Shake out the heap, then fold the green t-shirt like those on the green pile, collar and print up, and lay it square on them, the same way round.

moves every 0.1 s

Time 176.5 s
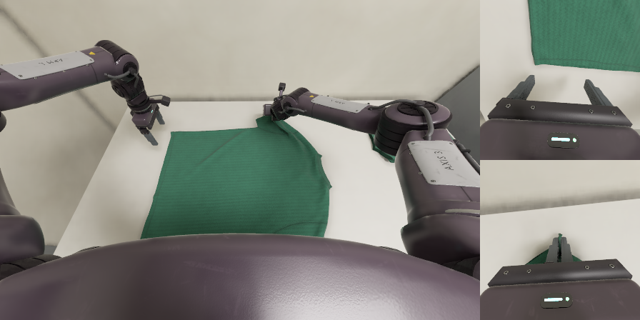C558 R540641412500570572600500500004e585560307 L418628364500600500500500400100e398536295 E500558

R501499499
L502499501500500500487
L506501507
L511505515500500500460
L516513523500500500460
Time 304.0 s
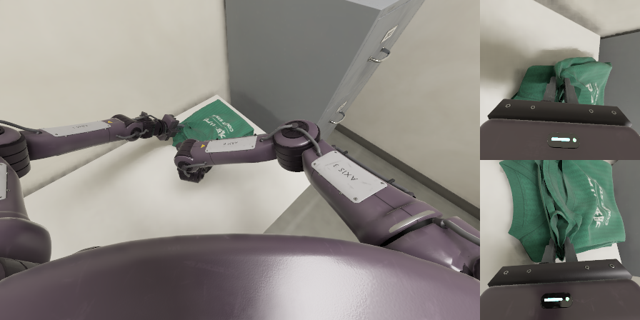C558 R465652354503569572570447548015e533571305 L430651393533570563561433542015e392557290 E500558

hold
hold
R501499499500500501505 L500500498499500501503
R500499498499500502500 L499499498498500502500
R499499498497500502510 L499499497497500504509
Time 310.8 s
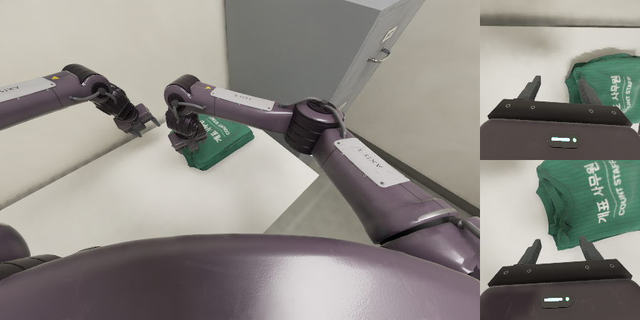C558 R454628347482594530585500552076e538561310 L406630371498594534583483554076e384540280 E500558

R502501501 L505500501
R503502503500499501486 L510502504498500501487
R505504505499498501500 L515504507497499502500
R507505508499497501488 L520504509497498502483
R508506509500497501500 L521504509496499502500
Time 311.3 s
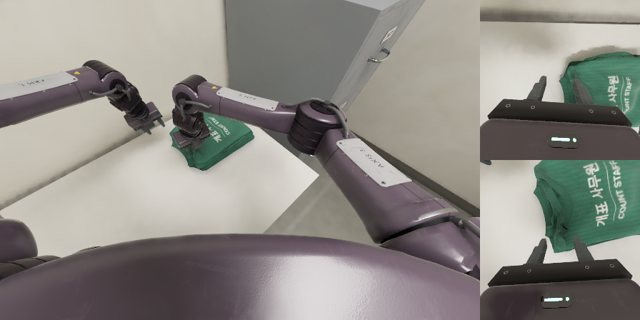C558 R456631351480594528584501555053e540561310 L413632375495595530582487556054e389540287 E500558

R507506508500497501491 L521505509496499502491
R506506508500497501500 L520505509497498502500
R506506508499497501491 L520504509497499502491
R507506508499498501500 L520505508496499502500
R507505508500498501491 L521505509496499502491
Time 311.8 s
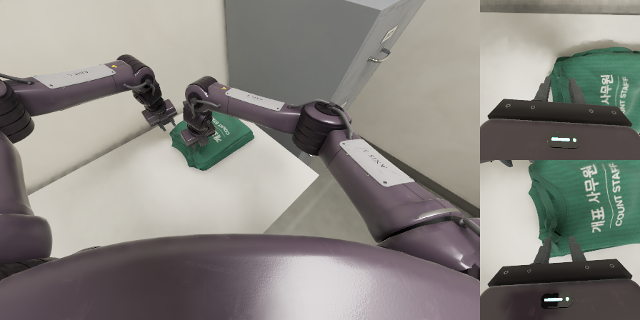C558 R459635356478594526581503559029e543563310 L423636380491597522581494558029e402541299 E500558

R507505508500497501500 L520505509496499502500
R507506508499497502491 L520505510497498502491
R507506508499497502500 L520505509497498502500
R507506508500497501492 L521505509496499502492
R506505508500497501500 L520504509496499502500
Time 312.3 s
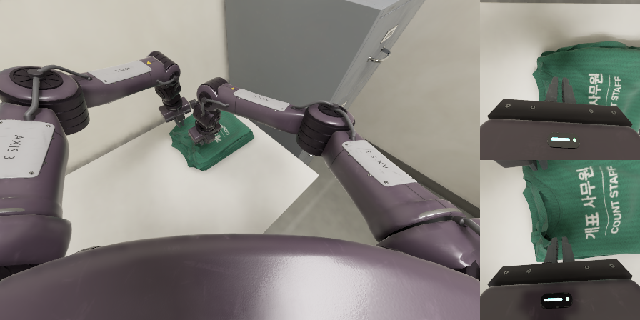C558 R462639361474594523577506564008e546564310 L434639386487598514580502561008e420545308 E500558

R506505507 L519504508497499501500
R506504506500498501500 L516503506497499501500
R504503503 L512502503
R503501501500499500500 L507500500
R501499499500500500503 L501499498500500501503
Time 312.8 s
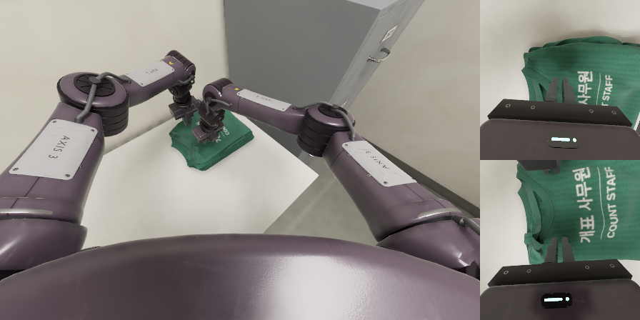C558 R464641364472594522575507566008e546564310 L440641390486598510579505561008e435550312 E500558

R500498498500500500503 L500499497500500501503
R501499499500500500503 L501499497500500500503
R501499499500500500503 L500499497500500500503
R501499498500500500496 L500499497500500500496
L501499496
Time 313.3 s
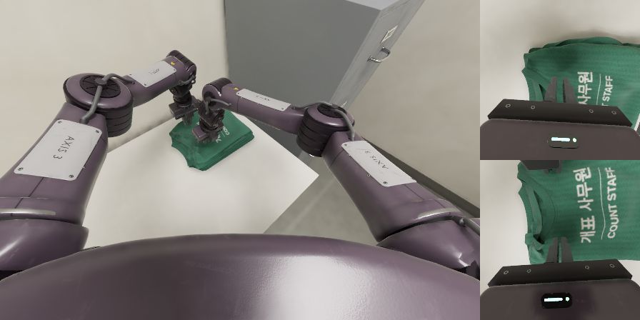C558 R464641364473594522575507566004e545564310 L440641390486598510579505561006e437550312 E500558

hold
R502499499
hold
hold
hold
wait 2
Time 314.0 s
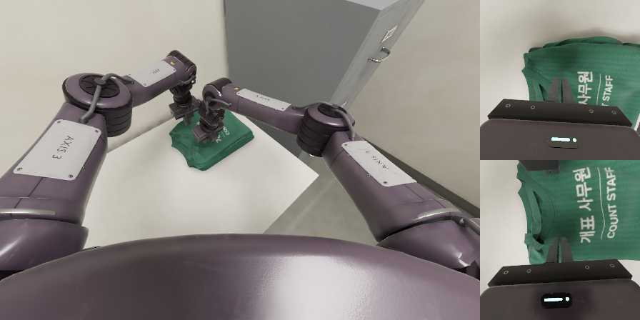C558 R464641364473594522575507565004e546564310 L440641390486598510579505561005e437550312 E500558

L500498495
L500498494
hold
hold
hold
R501502498 L500502496
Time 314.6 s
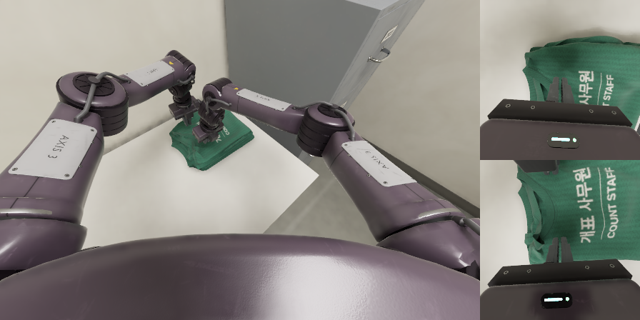C558 R464641364473594522575507566004e546564310 L440641389486598510579505561005e435550312 E500558

R501505498 L499505495
R501509497 L498507494
R500511496 L497508493
R499512495 L496510492
R499511494 L495510492
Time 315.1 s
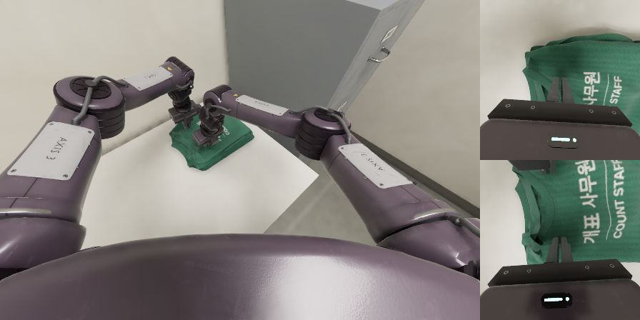C558 R463646363473594522575507566004e545567309 L438645388486598510579505561005e432552312 E500558

R498509494 L494508491
R497507493 L493506490
R495503491 L492504490
R492500490 L491502490
R491500490500500500497 L492500491
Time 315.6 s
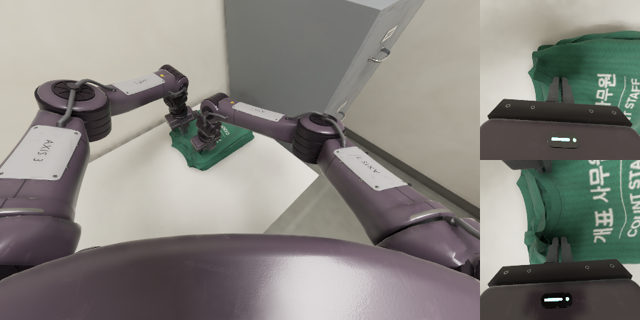C558 R460650360473594522575507565004e543569308 L434649383486598510579505561005e425552310 E500558

R491500490 L493499491
R491499490 L494499491500500500497
R491499490500500500507 L493500492
R491500490 L493500492e495499497
R491500490 L492500491500500500509e494498498
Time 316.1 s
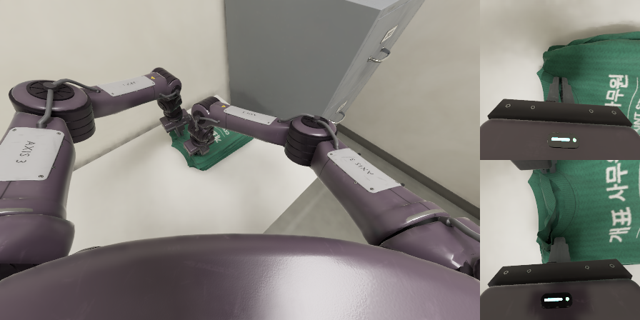C558 R454650355473594522575507565000e539569307 L430650380486598510579505561005e419550308 E500558

R491500490 L492500491e494499498
R491500490 L492501491
R492500490 L492502491
R491500490 L491502490
R491501490 L491502490
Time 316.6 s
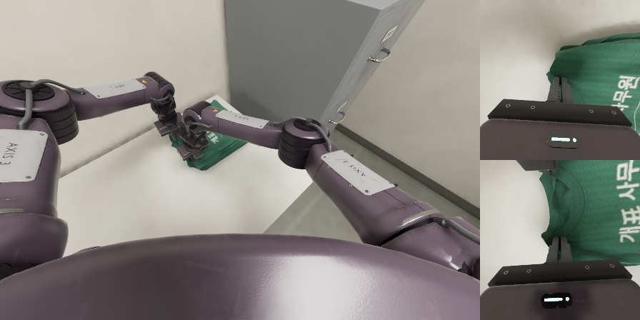C558 R449650350473594522575507566004e535570306 L425651376486598510579505561004e412549305 E500558

R491501490 L491502491
R491501490 L491502491
R492501490 L491502490
R492502490 L491502490
R492502491 L491501491
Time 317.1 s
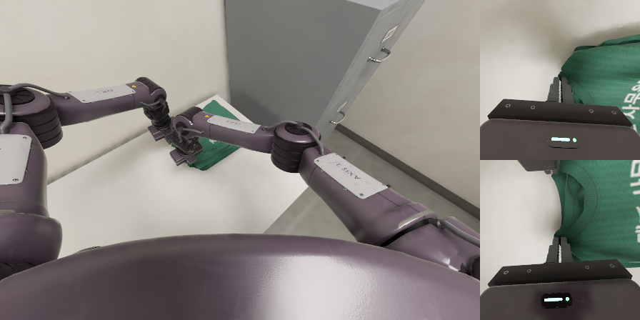C558 R443652345473594522575507566004e531571304 L419653371486598510579505561004e406549302 E500558

R493501492 L493501493
R495500494 L496500495
R499500497 L498500496
L500499498
hold
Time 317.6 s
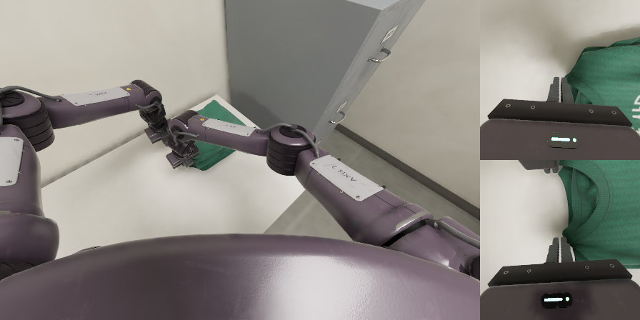C558 R441653343473594522575507565004e529571303 L417653369486598510579505561004e404549301 E500558

hold
hold
R501499498
L501499499
R501498498 L501499501
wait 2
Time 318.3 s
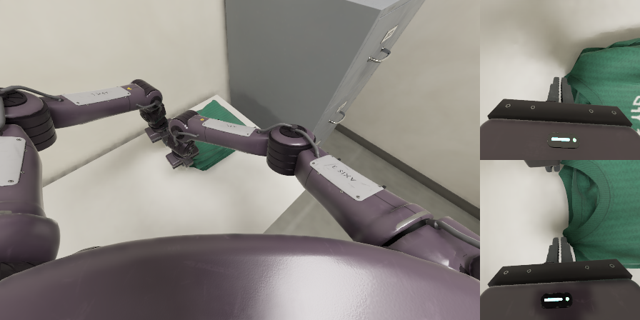C558 R441652343473594522575507566004e529571303 L417653370486598510579505561004e405549301 E500558

hold
R501492498 L501491498
R502484498500500501508 L501483498501500500509
R504475498501500500500 L500474498502501500500
R507470496501500500522 L498470497502502500522
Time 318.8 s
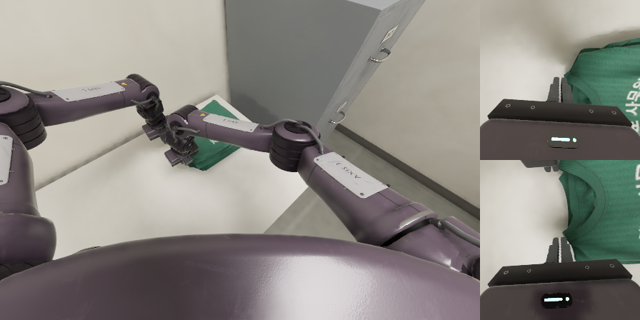C558 R441646343473594522575506565009e531569305 L417647369486598512579504561004e402545299 E500558

R513470492502500500500 L495470493503503501500
R520475490502500500516 L492474489504504501536
R524477490502500500500 L491477487504504500500
R526479491502500499510 L491479487504504499525e482489481
R526479494502501500500 L491480487504504499500
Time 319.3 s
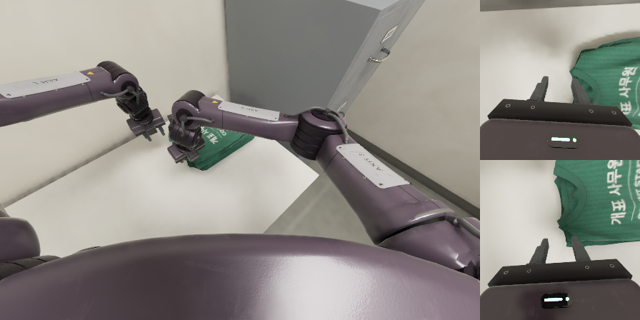C558 R452632339473593526575504566049e544566310 L412633365487597520583500555050e391538289 E500558

R527479496502501500509e525486507 L492480487503504499509
R528480497502501500500e525474508 L492480488503504499500
R528481498502502501509e527470507 L492480488503503499508
R529481499e526470504 L493482487503503499500
R530482500501501500508e525476501 L494482488503503498509
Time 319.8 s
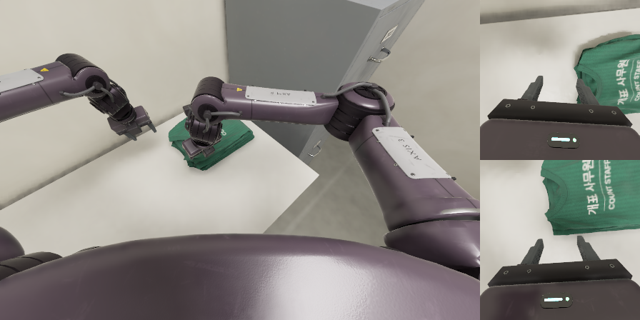C558 R467621338472591530577502564067e560552313 L407623358491596527587495549067e382536276 E500558

R529483502501501500500e526483500 L493483489503503498500
R530484503501501500508e526481497 L493484488503503499508e496500491
R530485504501502501500e527482496 L494485488503503499500e492504483
R531486505501502501508 L495486489503504498508e491506480
R531487506502501500500 L494488489503503499500
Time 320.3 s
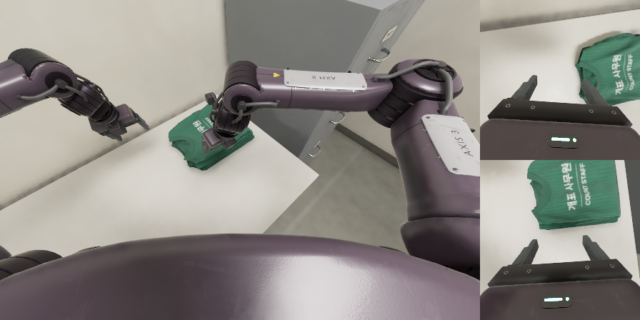C558 R483613340472590533579502561091e576543312 L403614353496594533590489543092e376537263 E500558

R531487507502501500508 L495488489503503499507
R532489508 L495489489502503499500
R532490509501501500507 L495491490502503499508
R532491510502501501500 L496491490503503499500
R530493510501501501503 L496492490503502499503
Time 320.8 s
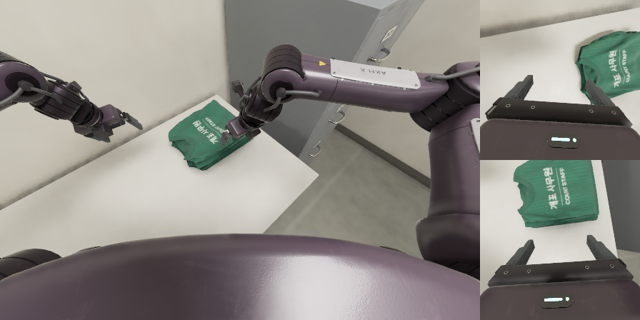C558 R500607346472589537580500560106e592542306 L400609347499593538592485537107e372541253 E500558

R525495508501501500500 L498494492502502499500
R517496506501501500500 L498497494
R509497503
L500499499
hold
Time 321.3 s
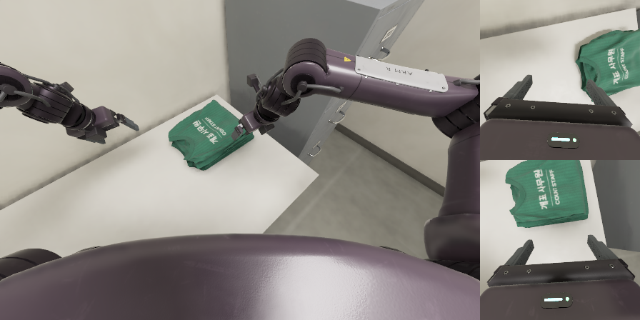C558 R508605349472588538581500559109e598542302 L398608345501592539592484535110e371543249 E500558

hold
R501500499
R501504499e499503501 L502502498e500502502
R501510499e499509501 L502509499e500509502
R501516499e499516501 L501517499e500515502
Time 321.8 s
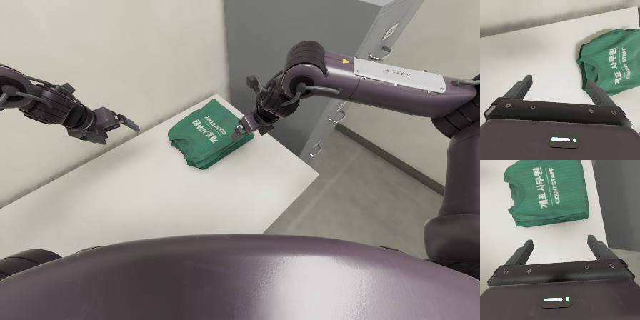C558 R508606349472588538581500559109e598541302 L399608345501592540592484535110e371543249 E500558

R501522499e499521501 L500522499e500517502
R501520499e499519501 L500519499e500515501
R501514498e499515500 L501513499e500513502
R501514498e499515500 L502513499e500514502
R501516498e499517500 L501515498e500516502
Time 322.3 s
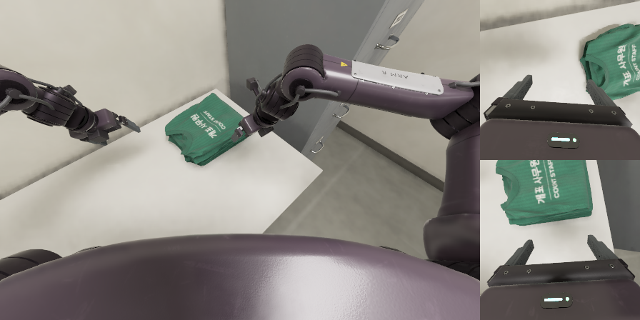C558 R508607349472588538581500559109e598542302 L399610345501592539592484535110e371543249 E500558

R501517499e499519501 L501516499e500517502
R501517499e499519501 L501517499e500517502
R501516499e499517501 L501517499e500516502
R501514499e499516500 L501514499e500515502
R501515499e499517500 L501514499e500515502
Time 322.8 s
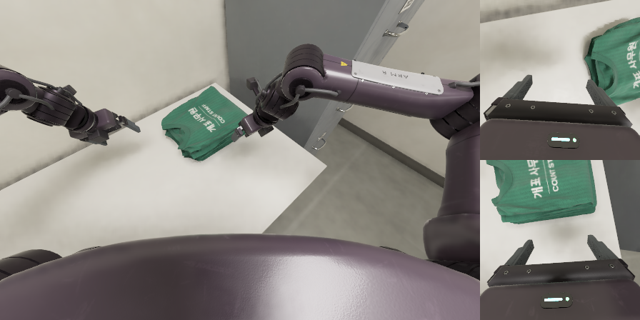C558 R508607349472588538581500559109e598542302 L399609345501592539592484535110e371543249 E500558

R501517499e499518501 L501516499e500517502
R501517499e499518501 L501516499e500517502
R501513499e499516500 L501513499e500515502
R501506499e499511500 L501506499e500511502
hold
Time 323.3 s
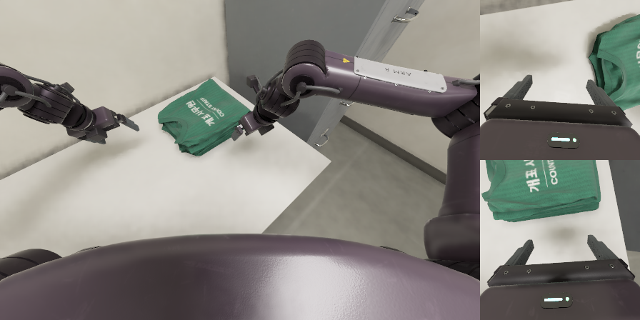C558 R508605349472588538581500559109e598541302 L399607345501592540592484535110e371543249 E500558

R501499499
hold
hold
R500500502500500500496 L505500505501500499495
R500500504501500499487 L511499512502500499485
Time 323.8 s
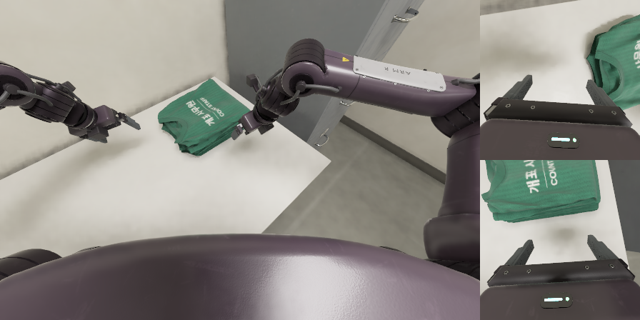C558 R508605350473588538581500559109e598542303 L400608347502591540592483535110e371543250 E500558

R500500507501500498500 L517497520502499499500
R499499511501500498479 L522496526502499499475
R499499512501500498500 L524497527502499499500
R499500511501500497479 L523497527503498499486e511485528
R499500510501501497500 L523496527503498499500e513487529
